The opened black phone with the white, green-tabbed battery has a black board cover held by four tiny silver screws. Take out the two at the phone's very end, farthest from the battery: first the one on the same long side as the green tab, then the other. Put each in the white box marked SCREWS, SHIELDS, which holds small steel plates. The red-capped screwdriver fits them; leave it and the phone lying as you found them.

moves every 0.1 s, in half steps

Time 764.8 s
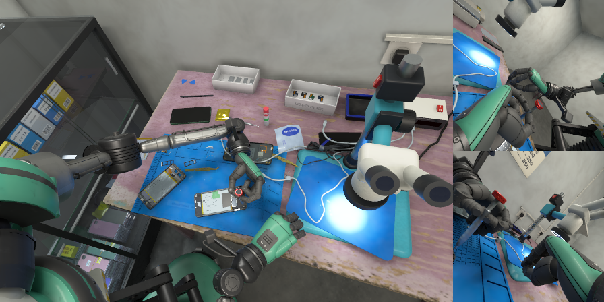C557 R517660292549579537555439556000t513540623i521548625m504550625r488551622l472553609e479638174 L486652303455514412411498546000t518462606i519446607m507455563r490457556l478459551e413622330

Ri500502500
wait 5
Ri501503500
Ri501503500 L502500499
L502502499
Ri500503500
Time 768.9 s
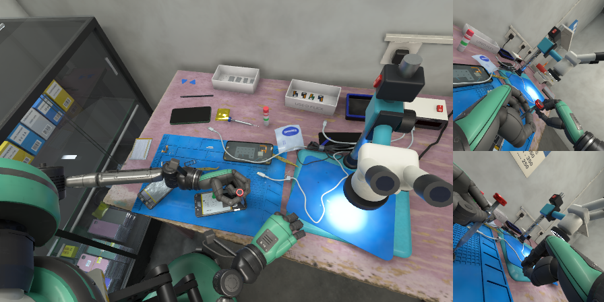C557 R517659292549579537555439556000t513540623i521548625m504550625r488551622l472553609e479638174 L490653304565514425425498434000t519462606i519446607m507455563r490457556l478459551e361625313

L497504500500470500500
L500504500499470498500
L500504500499470498500
L499504498500468500500
L497504500500468500500
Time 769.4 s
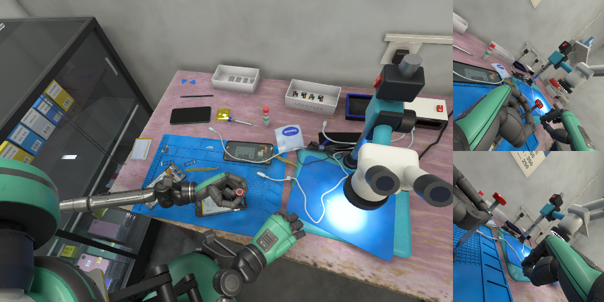C557 R517659292549579537555439556000t513540623i521548625m504550625r488551622l472553609e479638174 L490653305583514447446499416000t519462606i519446607m507455563r490457556l478459551e357630297

L497504500500470500500
Ri500502500 L500504500500470500500
L500504500498470501500
L498504501498470501500
L497504500499474498500
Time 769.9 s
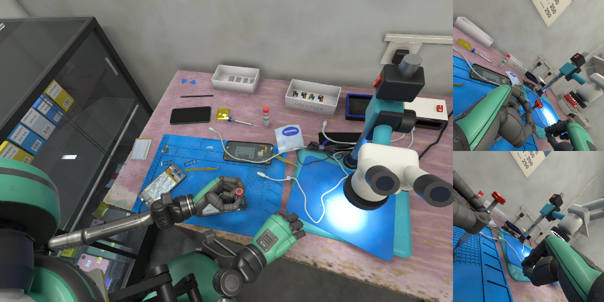C557 R517659292549579537555439556000t513540623i521548625m504550625r488551622l472553609e479638174 L490653306594514470470498404000t519462606i519446607m507455563r490457556l478459551e359634273

L499504498500480500500
Ri501503500 L500506500500488500500t500485491
Ri501503500
hold
Ri500503500
Ri500503500 L500504500
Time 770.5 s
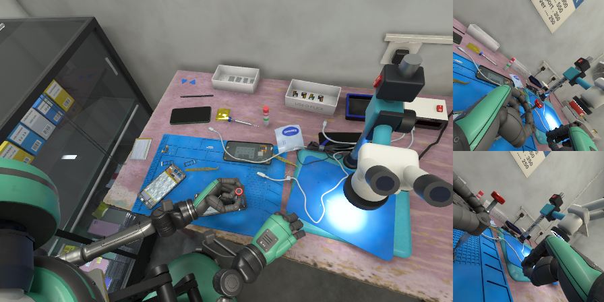C557 R517659292549579537555439556000t513540623i521548625m504550625r488551622l472553609e479638174 L490653306596513477477499403000t519462605i519446607m507455563r490457556l478459551e363634260

L500502500
L500498500
L500494500
L500490500
L500488500500508500500
